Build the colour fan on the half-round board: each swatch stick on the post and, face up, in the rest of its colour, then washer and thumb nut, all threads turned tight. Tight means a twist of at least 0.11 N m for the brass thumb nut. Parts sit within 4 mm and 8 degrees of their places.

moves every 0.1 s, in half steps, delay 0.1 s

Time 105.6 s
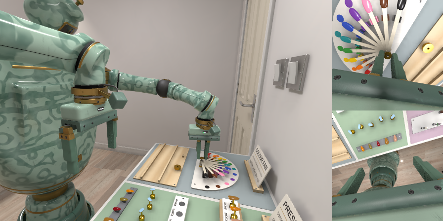C513 R461551336500600499468499405110e423487275 L536583401500600500400500502017e496522462

L500506500
L500504500
hold
hold
hold
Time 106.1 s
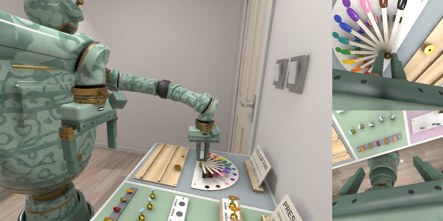C513 R461551337500600499468499405110e423487275 L536585401500600500400500502017e496523461

L500502500
L500504500
L498504500
L498504500500500500511
hold
L500504500
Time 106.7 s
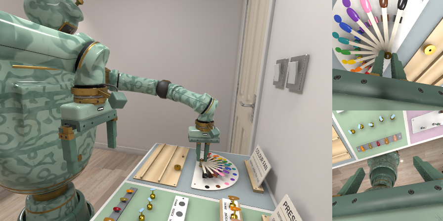C513 R461551337500600499468499405110e423487275 L536585401500600500400500502017e496523461

hold
hold
hold
L498494500
L496488500500498500500
L492478500500484500500
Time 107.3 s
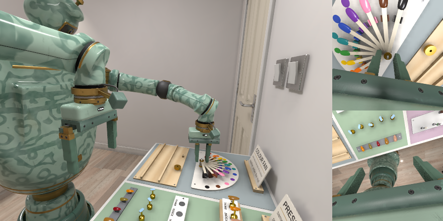C513 R461551336500600499468499405110e423487275 L536586401500600500400500502028e496524461

L484472497500468500509
L470474492500462500500
L459478490500462500500
L453486487500462500500e502474508
L449492487500462500500
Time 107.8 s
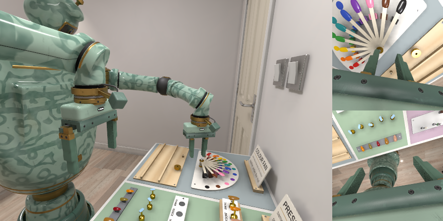C513 R461551336500600499468499405110e423487275 L530580399501600500403500475037e497519464

L447500487500462502500
L449508487500462502500
L455514487500460500500
L463518490500460500500
L472520492500462502500
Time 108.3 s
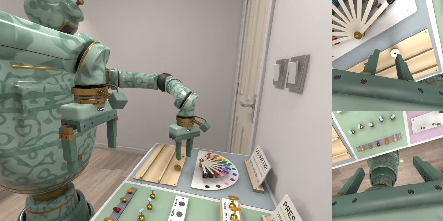C513 R461551337500600499468499405110e423487275 L516581396501600500419501441037e497515465

L482520495500462502500
L490516499500462500500
L496508500500466500500
L498502500500478500500
hold
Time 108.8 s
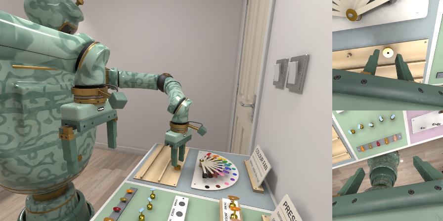C513 R461551337500600499468499405110e423487275 L512586395500600500445500417037e497515464

hold
L498510500
L498522500
L498524500
L500520500
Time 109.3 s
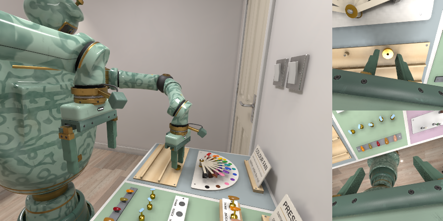C513 R461551337500600499468499405110e423487275 L512588395500600500447500415037e497517463

L500512500
L500504500
L500500500
L500500500500500500482
hold
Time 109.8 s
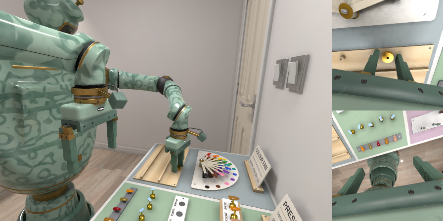C513 R461551336500600499468499405110e423487275 L512591394500600500447500415037e497519463

hold
L498498502
hold
hold
hold
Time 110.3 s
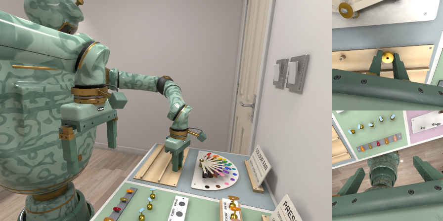C513 R461551337500600499468499405110e423487275 L512591395500600500447500415024e497519463

L508482502
L520464505
L545454513
L571454518
L585464523
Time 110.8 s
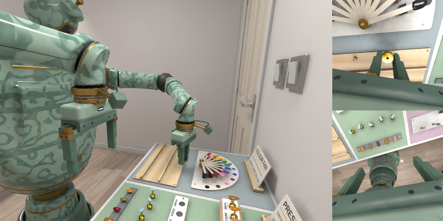C513 R461551336500600499468499405110e423487275 L517585396500600500447500415024e497515464

L583480523
L559496515
L534508508
L516508505
hold
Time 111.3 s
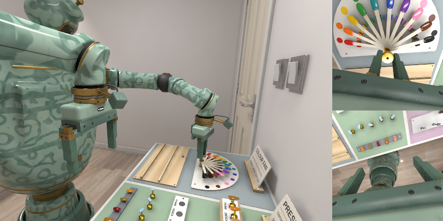C513 R461551336500600499468499405110e423487275 L536581401500600500447500415024e497515461

hold
hold
L498500500
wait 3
L498502502
L500504502
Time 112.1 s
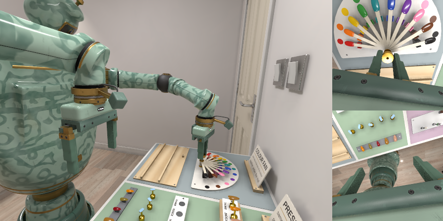C513 R461551336500600499468499405110e423487275 L536582401500600500447500415024e497515461

L500506502
L498506500
L498506500
L500504502
L500504502
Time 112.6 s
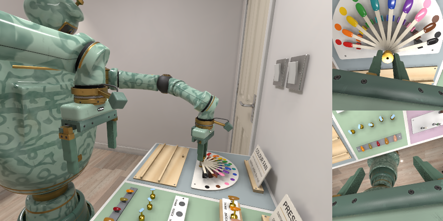C513 R461551336500600499468499405110e423487275 L536584401500600500447500415024e497516461

hold
L500504502
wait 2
L500504502500540500500
L500504502500582500500
L500504502500598500500
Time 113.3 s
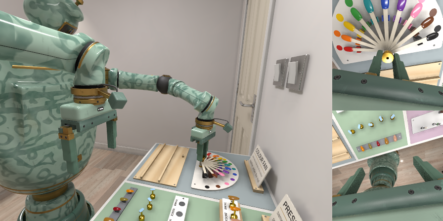C513 R461551336500600499468499405110e423487275 L536584401500600500431500428024e497517461

L500504502500598500500
L500504502500598500500
L500504502500600500500
L500502502498598500500
L500504502500592500510
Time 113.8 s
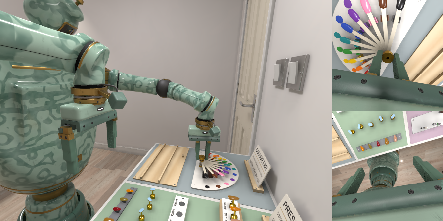C513 R461551336500600499468499405110e423487275 L536584401500600500401500512024e496522461

L500504502500558500500
L500500500500520500500
hold
hold
L500498500500500500491
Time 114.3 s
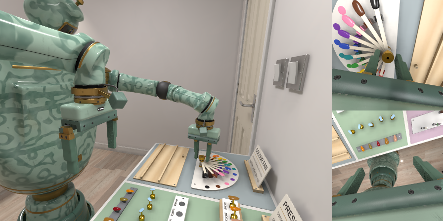C513 R461551337500600499468499405110e423487275 L536584401500600500411500545034e496525461

hold
hold
L498498500
L496498502
L492500502
L488500491
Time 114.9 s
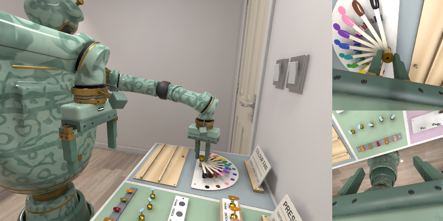C513 R461551336500600499468499405110e423487275 L536584401500600500411500545026e496524462

L487500481
L493500484
L500500492
L510498507
L515498519
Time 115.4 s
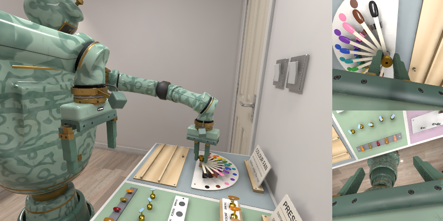C513 R461551337500600499468499405110e423487275 L535584399500600500411500545026e496525460

L518498527
L516498527
L507498518
L498498508
L488498493e500492502
